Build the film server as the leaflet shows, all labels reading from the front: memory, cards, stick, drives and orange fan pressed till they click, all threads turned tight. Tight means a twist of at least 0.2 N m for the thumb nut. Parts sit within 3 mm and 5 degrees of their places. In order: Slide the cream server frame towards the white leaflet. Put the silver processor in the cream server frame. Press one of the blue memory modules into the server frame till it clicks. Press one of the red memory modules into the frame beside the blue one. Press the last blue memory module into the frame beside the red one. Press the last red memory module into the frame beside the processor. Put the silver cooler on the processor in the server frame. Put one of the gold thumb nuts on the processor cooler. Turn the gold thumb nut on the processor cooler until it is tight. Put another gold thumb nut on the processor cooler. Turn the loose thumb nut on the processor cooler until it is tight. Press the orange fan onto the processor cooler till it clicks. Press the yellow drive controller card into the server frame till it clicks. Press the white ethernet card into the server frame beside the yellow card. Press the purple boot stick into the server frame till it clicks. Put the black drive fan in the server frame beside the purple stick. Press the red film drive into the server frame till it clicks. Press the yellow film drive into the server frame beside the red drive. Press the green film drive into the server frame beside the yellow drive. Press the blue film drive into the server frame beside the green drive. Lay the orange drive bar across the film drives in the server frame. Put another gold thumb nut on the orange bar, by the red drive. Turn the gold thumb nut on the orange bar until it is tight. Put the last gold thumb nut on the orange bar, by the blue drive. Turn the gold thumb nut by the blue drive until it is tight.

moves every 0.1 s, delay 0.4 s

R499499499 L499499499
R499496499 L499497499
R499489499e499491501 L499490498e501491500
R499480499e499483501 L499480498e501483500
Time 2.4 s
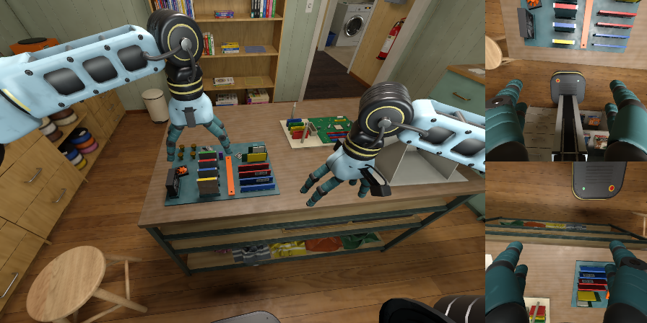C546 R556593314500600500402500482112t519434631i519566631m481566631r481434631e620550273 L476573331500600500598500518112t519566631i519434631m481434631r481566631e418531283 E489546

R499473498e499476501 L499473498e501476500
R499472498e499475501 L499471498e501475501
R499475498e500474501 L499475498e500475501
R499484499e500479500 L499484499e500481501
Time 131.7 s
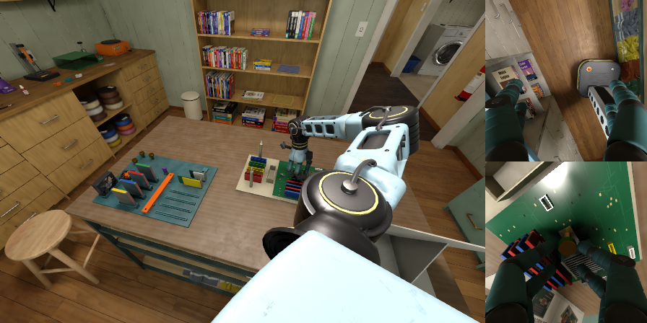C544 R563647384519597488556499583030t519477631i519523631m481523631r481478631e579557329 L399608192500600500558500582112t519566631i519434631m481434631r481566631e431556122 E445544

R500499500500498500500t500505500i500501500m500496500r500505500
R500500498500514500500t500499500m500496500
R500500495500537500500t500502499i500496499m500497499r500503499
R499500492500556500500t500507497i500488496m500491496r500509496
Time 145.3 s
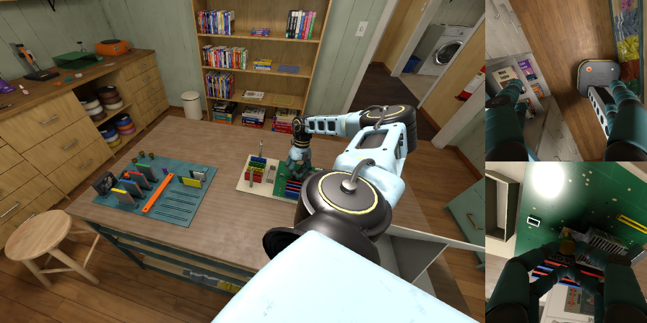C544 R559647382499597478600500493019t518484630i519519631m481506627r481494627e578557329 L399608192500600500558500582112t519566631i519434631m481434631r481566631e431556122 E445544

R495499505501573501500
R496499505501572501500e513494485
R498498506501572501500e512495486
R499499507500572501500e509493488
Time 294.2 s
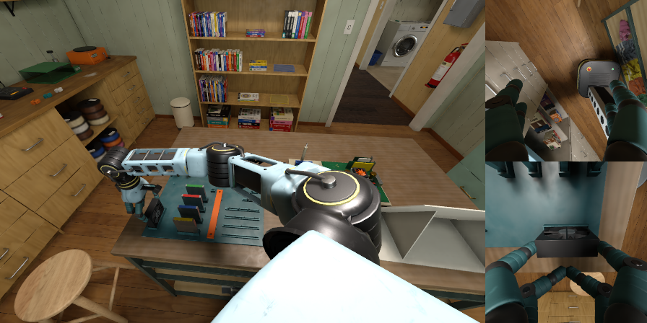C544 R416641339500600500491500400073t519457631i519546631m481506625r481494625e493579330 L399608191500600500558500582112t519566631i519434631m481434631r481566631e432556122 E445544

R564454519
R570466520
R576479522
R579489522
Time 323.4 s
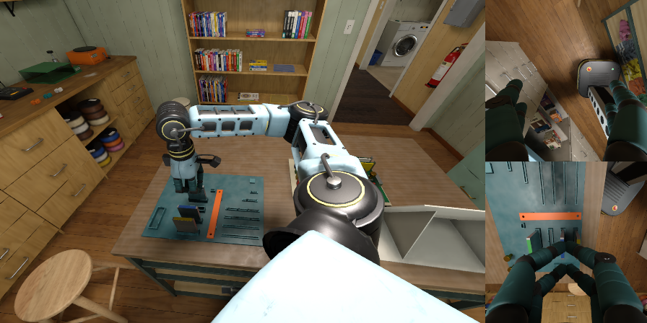C544 R465607332500600500491500400000t519494631i519505631m481506631r481495631e540563347 L399608192500600500558500582112t519566631i519434631m481434631r481566631e432556122 E445544

R470544479t500489500i500513500m500512500r500487500
R471548480t500493500r500491500
R478546484m500504500
R489536491
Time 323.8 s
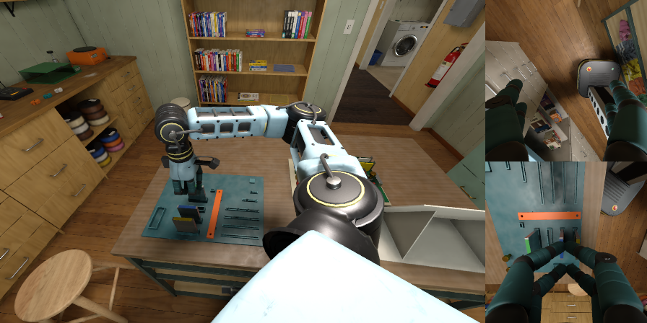C544 R463611331500600500491500400001t519490631i519507631m481508630r481492631e536565347 L399608192500600500558500582112t519566631i519434631m481434631r481566631e432556122 E445544

R497521495
Rt500501500i500499500
R501502499i500499500r500501500
hold
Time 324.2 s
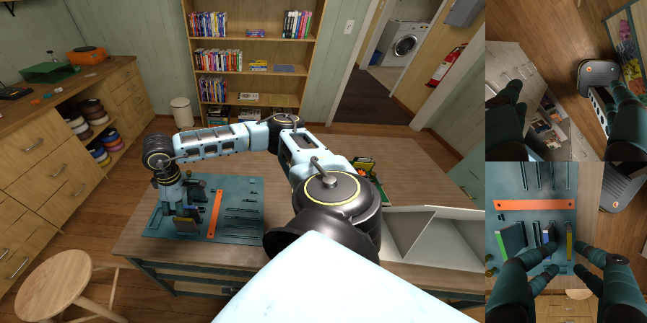C544 R454626325501600499491500400021t519481631i519518631m481519631r481482631e528572346 L399608192500600500558500582112t519566631i519434631m481434631r481566631e432556122 E445544

hold
hold
hold
R501507500
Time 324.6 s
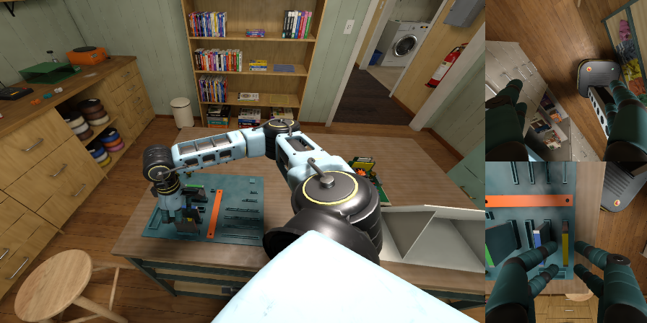C544 R453630324500600500491500400020t519482631i519518631m481519631r481482631e527573346 L399608192500600500558500582112t519566631i519434631m481434631r481566631e432556122 E445544

R501514500
R501520500
R501520500
R501514500
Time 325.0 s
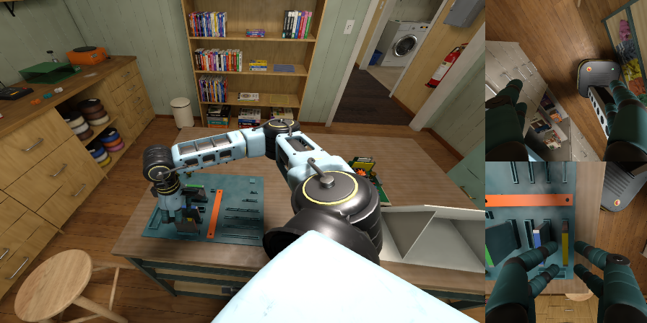C544 R453630325500600500491500400020t519482631i519518631m481519631r481482631e527574346 L399608192500600500558500582112t519566631i519434631m481434631r481566631e432556122 E445544

R501507500
hold
Rt500504500i500495500m500496500r500504500
hold
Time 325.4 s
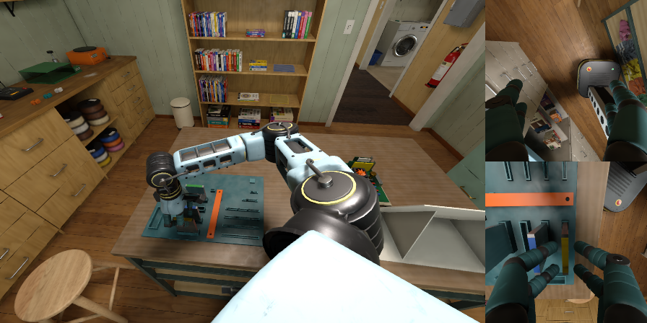C544 R453637324500600499491500400020t519482631i519518631m481519631r481482631e527576345 L399608192500600500558500582112t519566631i519434631m481434631r481566631e432556122 E445544

Rt500504500i500495500r500504500
Rt500504500i500495500m500496500r500504500
Rt500504500i500495500m500496500r500504500
Rt500504500i500495500m500496500r500504500
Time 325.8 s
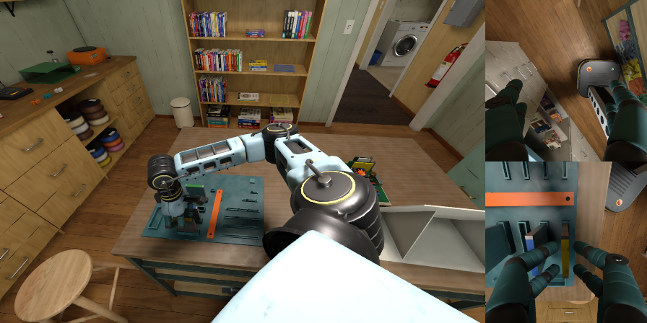C544 R453637325500600500491500400014t519485631i519515631m481516631r481485631e527576345 L399608192500600500558500582112t519566631i519434631m481434631r481566631e432556122 E445544

Rt500499500i500500499m500496500r500504500
Rt500504499i500492497m500494498r500506498
Rt500515493i500476487m500479489r500522488
Rt500525486i500464475m500466477r500535476
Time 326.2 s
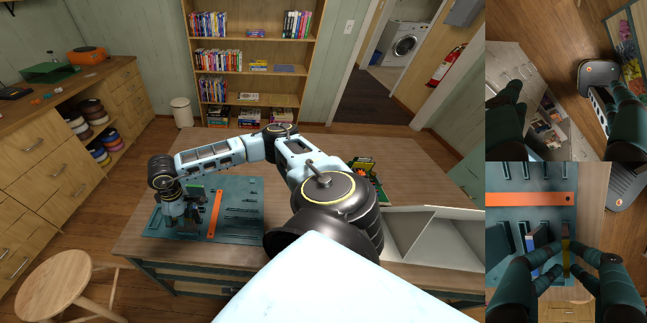C544 R453637325500600500491500400007t519488631i519511632m481512631r481489631e527576345 L399608192500600500558500582112t519566631i519434631m481434631r481566631e432556122 E445544

Rt500527483i500461470m500463472r500538471
Rt500526484m500464473r500537472
hold
hold
R502486500
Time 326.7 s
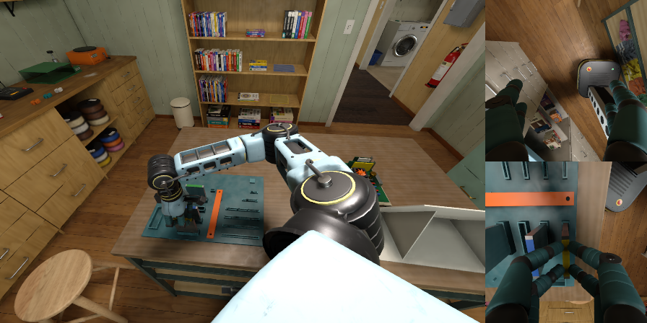C544 R453637325500600500491500400003t519490630i519509631m481510630r481491630e527576345 L399608192500600500558500582112t519566631i519434631m481434631r481566631e432556122 E445544

R503471501
R511452506
R521441511
R530433517
R536434523
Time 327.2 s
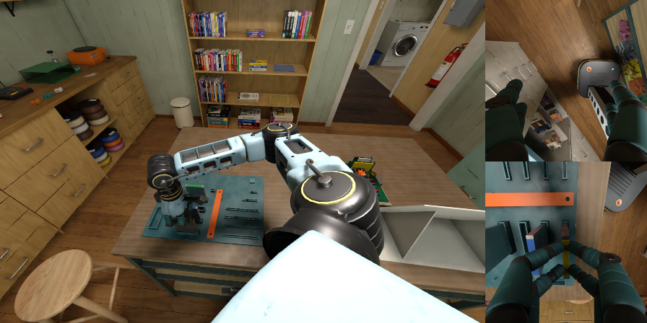C544 R454634325500600500491500400003t519490630i519509631m481510630r481491630e528575345 L399608192500600500558500582112t519566631i519434631m481434631r481566631e432556122 E445544

R545452534
R553473546
R560490552500501499500
R566497553
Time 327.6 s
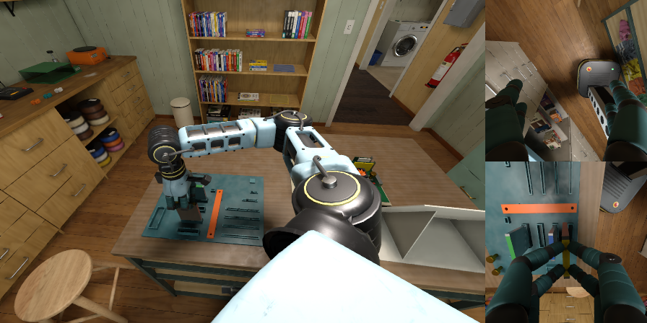C544 R461613330499600500491500400003t519490630i519509631m481510630r481491630e536566347 L399608192500600500558500582112t519566631i519434631m481434631r481566631e432557122 E445544

R570499548
R573499543
R576499536e557471462
R578499531e551473458
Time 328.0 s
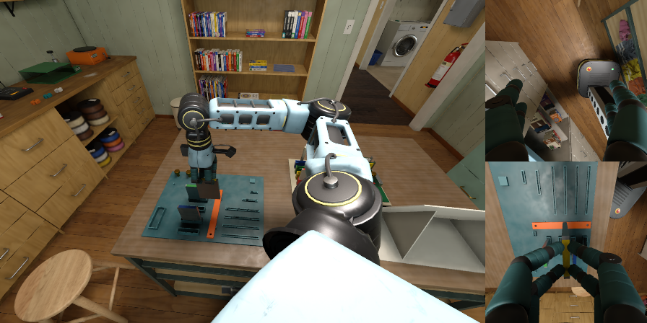C544 R480607345499600499491499400003t519490630i519509631m481510630r481491630e556558344 L399608192500600500558500582112t519566631i519434631m481434631r481566631e432556122 E445544

R580499527e546478455
R581499524
R581499524
R580499525500501499500
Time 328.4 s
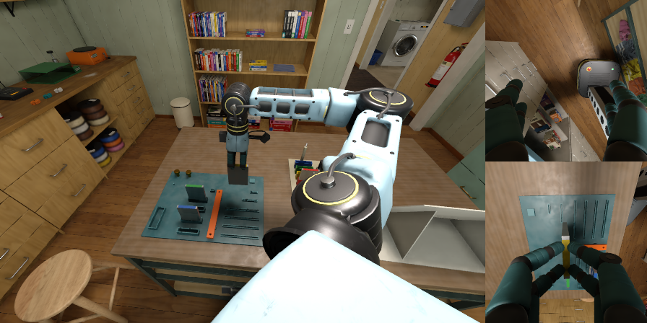C544 R504607359499600500491499400003t519490630i519509631m481510630r481491630e576548331 L399608192500600500558500582112t519566631i519434631m481434631r481566631e431556122 E445544

R579499529
R577499534e510496482
R576500537e506501490
R573504538e502504498
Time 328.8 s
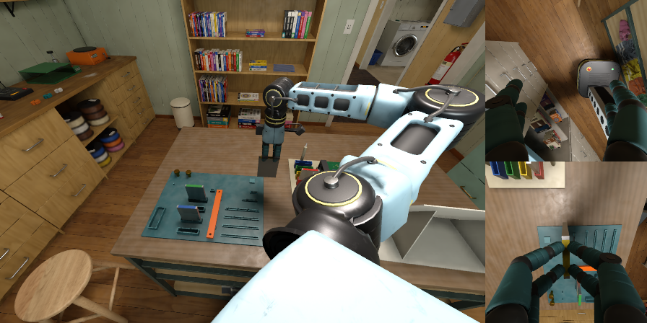C544 R531607368499600499490499400003t519490630i519509631m481510630r481491630e588542317 L399608192500600500558500582112t519566631i519434631m481434631r481566631e431556122 E445544

R565520534e498507506
R554538528e495510512
R538548520e494513514
R523547512
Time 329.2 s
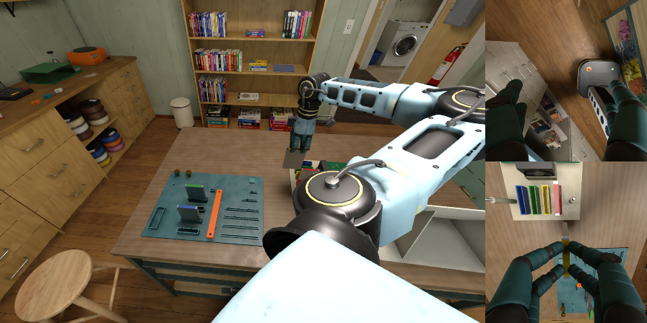C544 R557607379499600499490499401003t519490630i519509631m481510630r481491630e590541312 L399608192500600500558500582112t519566631i519434631m481434631r481566631e431556122 E445544

R510532506
hold
hold
hold
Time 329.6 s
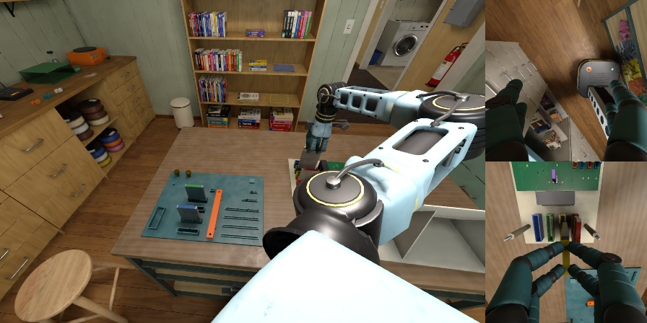C544 R572621387499600499490499401003t519490630i519509631m481510630r481491630e588545316 L399608192500600500558500582112t519566631i519434631m481434631r481566631e431556122 E445544

hold
hold
hold
hold
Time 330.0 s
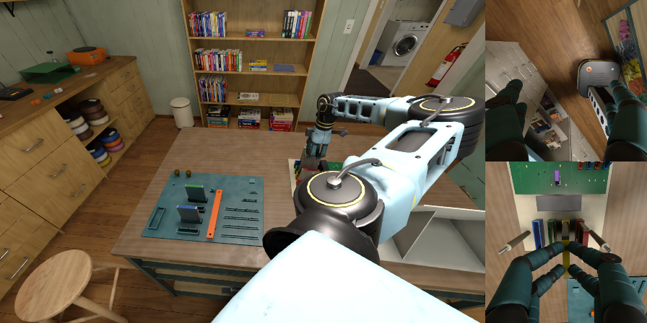C544 R573625388500600499490499401003t519490630i519509631m481510630r481491630e588546317 L399608192500600500558500582112t519566631i519434631m481434631r481566631e431556122 E445544

R499499498
R498499498
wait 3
R500499499500501500500
R500501500500502501500
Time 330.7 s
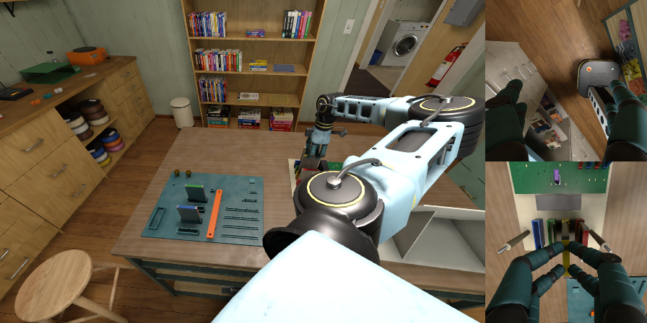C544 R572625388500600499490499401003t519490630i519509631m481510630r481491630e588546317 L399608192500600500558500582112t519566631i519434631m481434631r481566631e431556122 E445544

R501503500499503501500
R501505500
R501506499
R500506499
R500506499
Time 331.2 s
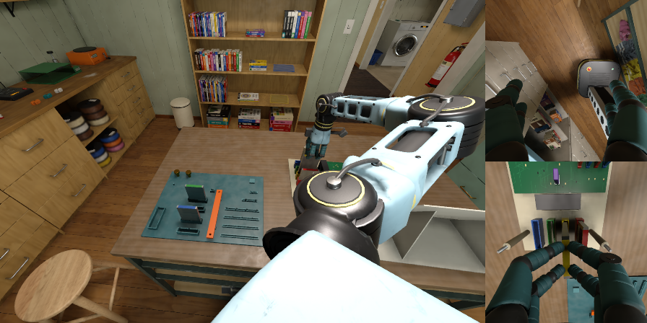C544 R572626388500600499488499401003t519490630i519509631m481510630r481491630e588546318 L399608192500600500558500582112t519566631i519434631m481434631r481566631e431556122 E445544

R500506499
R500506499
R500506499
R500506499
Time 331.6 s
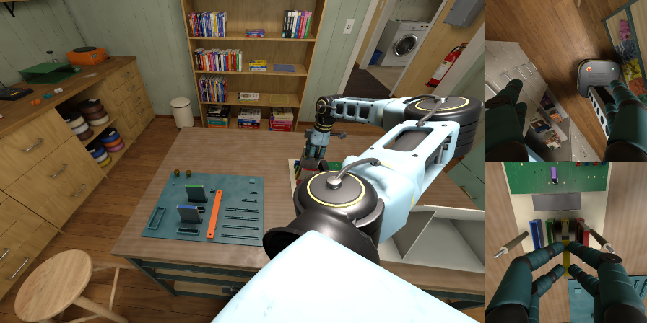C544 R572628388499600498487498401003t519490630i519509631m481510630r481491630e587547318 L399608192500600500558500582112t519566631i519434631m481434631r481566631e431556122 E445544

R500506499
R500506499
R500506499t500524485i500462471m500464473r500537471
R500506499
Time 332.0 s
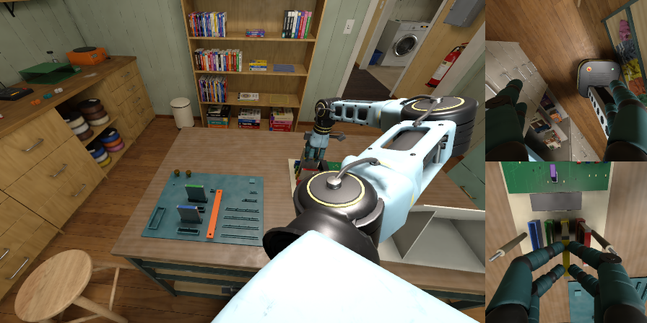C544 R572630388499600498487498401003t519490630i519509631m481510630r481491630e587547319 L399608192500600500558500582112t519566631i519434631m481434631r481566631e431556122 E445544

R500506499
R499506499
R500506499
R500506499
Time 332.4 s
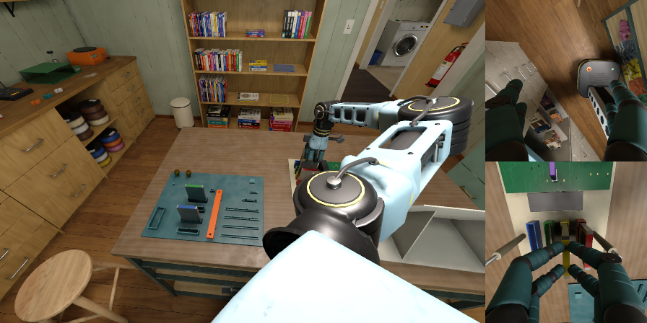C544 R572633388499600498487498401003t519490630i519509631m481510630r481491630e586547320 L399608192500600500558500582112t519566631i519434631m481434631r481566631e431556122 E445544

R500506499
R500506500
R500506500
R500507499
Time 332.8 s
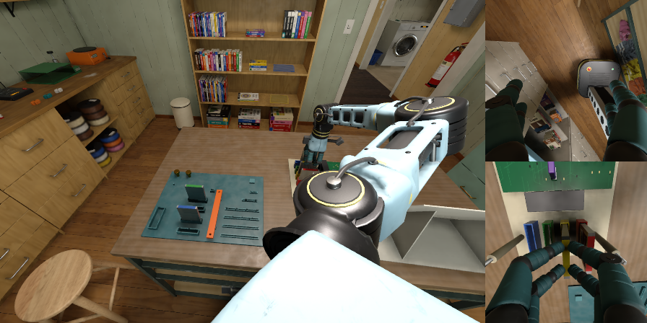C544 R572635388499600498487498401003t519490630i519509631m481510630r481491630e586548321 L399608192500600500558500582112t519566631i519434631m481434631r481566631e431556122 E445544

R500509499
R500511499
R500512500
R501501501500500500500t500525485i500462471r500536472
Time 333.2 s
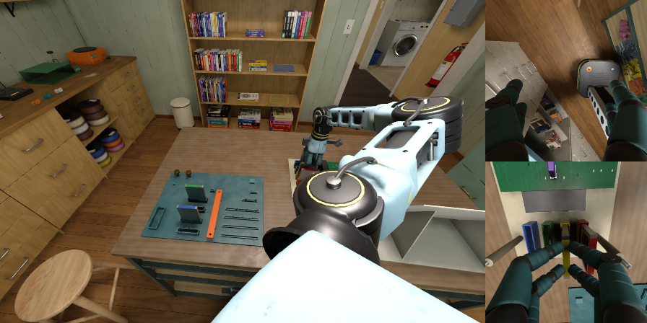C544 R572637388499600499487498401003t519491630i519509631m481510630r481491630e585548322 L399608192500600500558500582112t519566631i519434631m481434631r481566631e431556123 E445544

R500501501
hold
hold
hold
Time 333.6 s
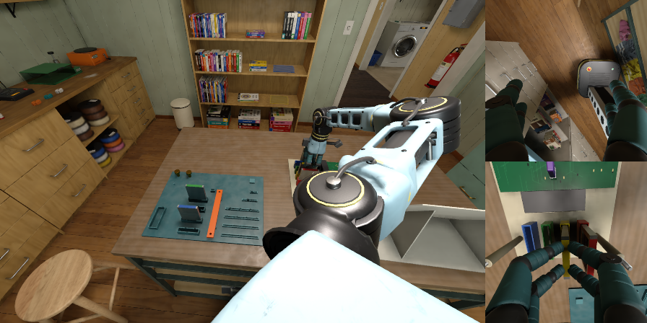C544 R573637389499600499487499401002t519490629i519509630m481510630r481491630e586549323 L399609192500600501558500582112t519566631i519434631m481434631r481566631e432557124 E445544

hold
R500500500
hold
hold
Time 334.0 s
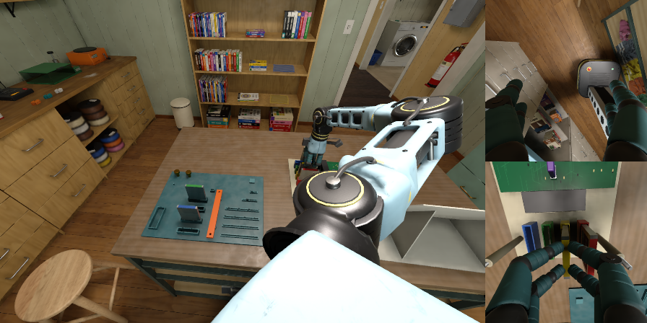C544 R573637388499600499487499401003t519490629i519509630m481510630r481491630e585548322 L399608192500600500558500582112t519566631i519434631m481434631r481566631e431557123 E445544

hold
R500499500
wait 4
R500500500t500515493i500476487m500478488r500522488
Rt500501499i500498499m500498499r500502499
Rt500498500i500502500m500502500r500498500
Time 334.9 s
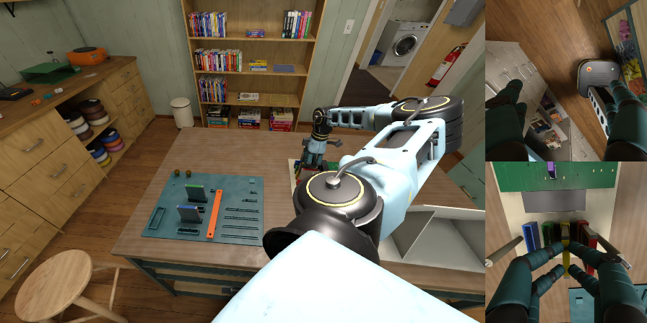C544 R572637388499600499487499401004t519490630i519510631m481511630r481490630e585548321 L399608192500600500558500582112t519566631i519434631m481434631r481566631e431557123 E445544

Rt500498500r500498500
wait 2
R499494499t500497500i500503500m500503500r500497500
R496482498499500500500
R484476495t500499500
R463479490t500499501i500504500m500502500r500497500
R443487484500499500500t500498501r500497500
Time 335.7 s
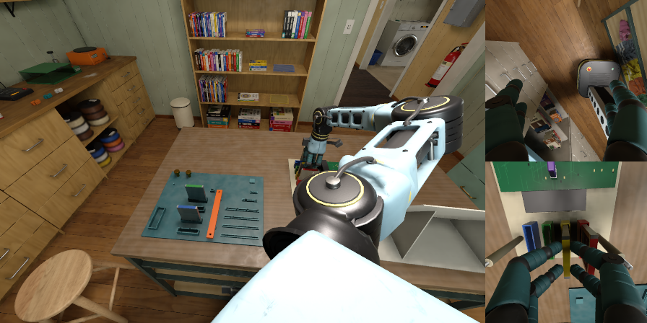C544 R572637388499600499487499401010t519487630i519513631m481513630r481488630e586548321 L399608192500600500558500582112t519566631i519434631m481434631r481566631e431556122 E445544

R431493481m500502501e495501507
R427496480500499500500t500498501r500498501
R425496481
R426497480500499500500t500499500
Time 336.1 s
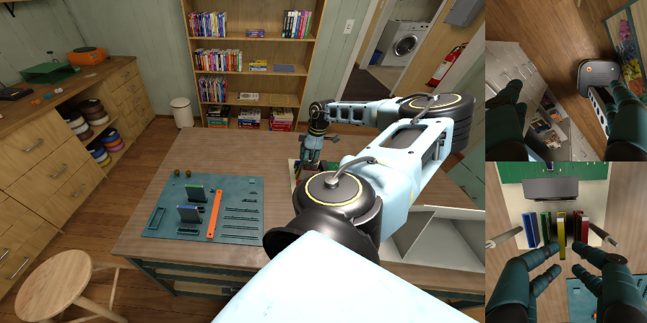C544 R562630386500600498487498401016t519484631i519517631m481516630r481484631e586545320 L399608192500600500558500582112t519566631i519434631m481434631r481566631e431556122 E445544

R425497480
R425497480500499501500
R425496480500499501500
R426496480
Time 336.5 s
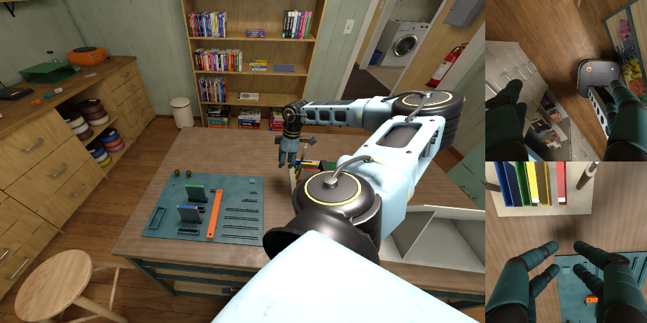C544 R538629380500600499488499401019t519482631i519518631m481518631r481482631e583547325 L399608192500600500558500582112t519566631i519434631m481434631r481566631e431556122 E445544

R426496480500499501500
R426497479500499501500
R426497480
R426496480500499500500
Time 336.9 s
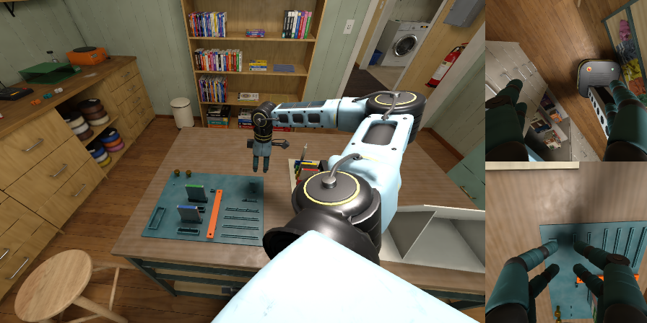C544 R513628373501600499489499401019t519482631i519518631m481518631r481482631e574551334 L399608192500600500558500582112t519566631i519434631m481434631r481566631e431556122 E445544

R427496480e442517521
R427496480e440516516
R427496480501499501500e437512512
R436501482
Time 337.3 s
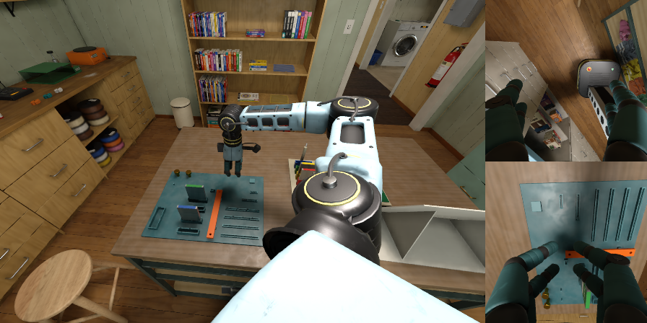C544 R487627367501600499490499401019t519482631i519518631m481518631r481482631e558559343 L399608192500600500558500582112t519566631i519434631m481434631r481566631e431556122 E445544

R453511486501499501500
R473516491
R488513496
hold
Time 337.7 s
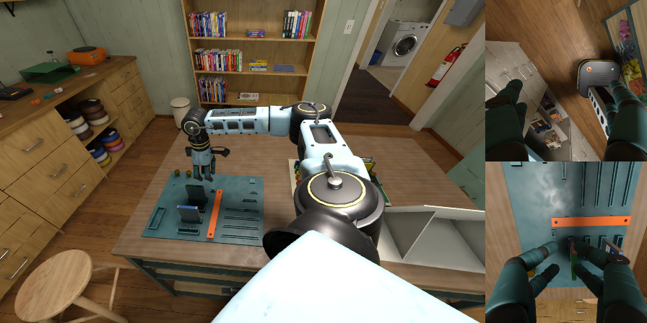C544 R463626361501600499491499400019t519482631i519518631m481518631r481482631e538564347 L399608192500600500558500582112t519566631i519434631m481434631r481566631e432556122 E445544

hold
hold
hold
hold
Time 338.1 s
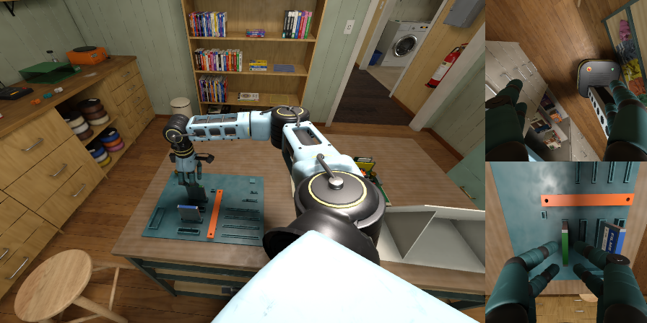C544 R456630359501600499491499400019t519482631i519518631m481518631r481482631e531566347 L399608191500600500558500582112t519566631i519434631m481434631r481566631e432557122 E445544

hold
R503500500
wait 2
R501499499
hold
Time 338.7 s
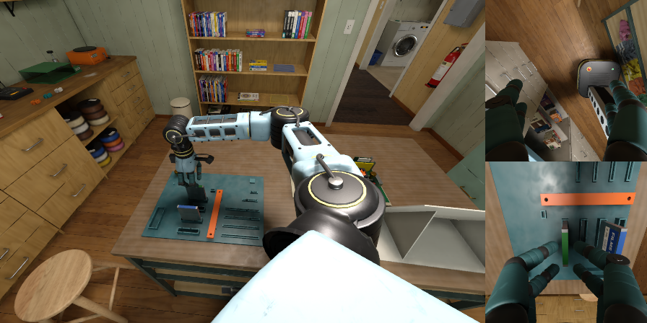C544 R456630359500600499491499400019t519482631i519518631m481518631r481482631e531566347 L399608192500600500558500582112t519566631i519434631m481434631r481566631e432556122 E445544

hold
R501506500
R500513500
R500519500
R500519500
R501514499
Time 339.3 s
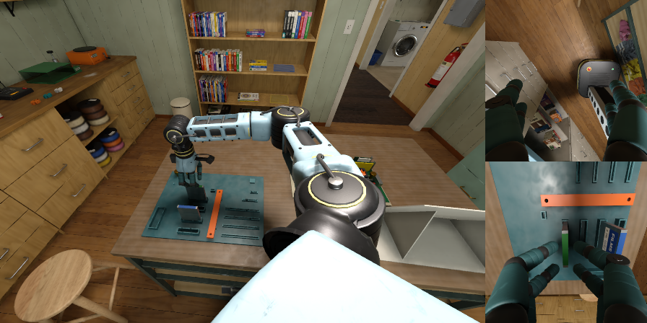C544 R456631359500600499491499400019t519482631i519518631m481518631r481482631e531566347 L399608192500600500558500582112t519566631i519434631m481434631r481566631e432556122 E445544

hold
hold
Rt500505500i500495500m500495500r500506500
hold
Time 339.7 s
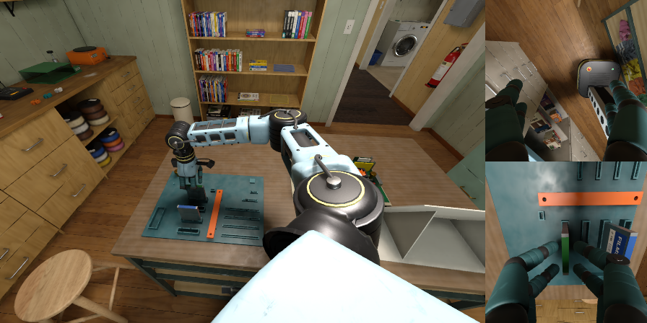C544 R456637359500600499491499400019t519482631i519518631m481518631r481482631e530568347 L399608192500600500558500582112t519566631i519434631m481434631r481566631e432556122 E445544

Rt500505500i500495500m500494500r500506500
Rt500505500i500495500m500494500r500506500
Rt500505500i500495500m500495500r500506500
Rt500501500i500499500m500498499r500502499
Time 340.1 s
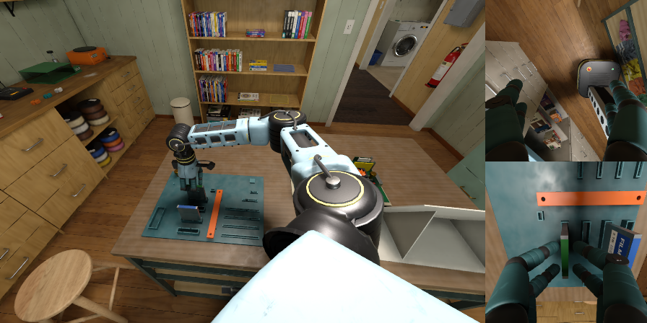C544 R456637359500600499491499400013t519486631i519515631m481515631r481486632e530568347 L399608192500600500558500582112t519566631i519434631m481434631r481566631e432556122 E445544

Rt500510495i500484492m500483491r500517491
R501500500t500520489i500469481m500468480r500531480
Rt500526483i500461470m500460470r500540469
Ri500462471r500539470
hold
